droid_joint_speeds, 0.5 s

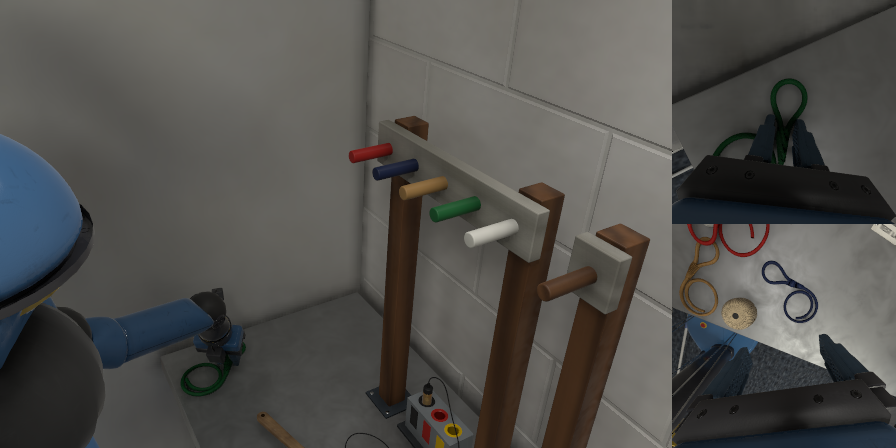R joints 40 -2 117 2 -113 120, 339 -427 981, 4 0 -100, 35 -94 2, 94. L joints 12 18 54 -15 -50 -145, 583 367 797, 33 27 -91, 64 -77 0, 27. Torso joints 801. Base. Camera 42 -535 1728, 60 62 -50, 72 -69 1

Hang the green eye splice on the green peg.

[0.00, 0.00, 0.00, 0.00, 0.00, 0.00, 0.00, 0.00, 0.00, 0.00, 0.00, 0.00, 0.00, 1.00, 0.000, 0.000, 0.000, 0.000]
